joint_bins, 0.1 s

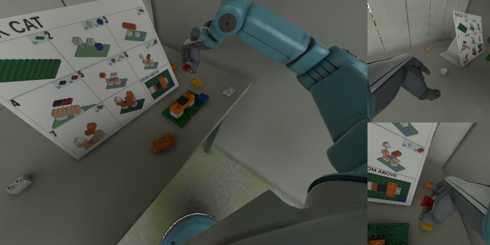R joints 100 54 -61 105 66 -75 53, 663 -232 69, 2 24 -97, 100 -2 1, 16, tips 17 25 107, 18 67 109, 6 45 63. L joints 101 131 -81 123 145 -52 -6, 379 414 93, 6 -70 -71, -100 -9 0, 34, tips 15 -13 124, 15 -80 125, 6 -44 74. Torso joints 55. Base. Camera 264 -31 339, 53 -25 -81, -43 -90 0

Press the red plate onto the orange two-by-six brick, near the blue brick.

125 134 131 140 136 130 121 3 128 128 128 128 128 128 128 128 128 128 128 128 128 128 128 128 90 128 128 128 128 128 128 128 128 128 128 128 128 128
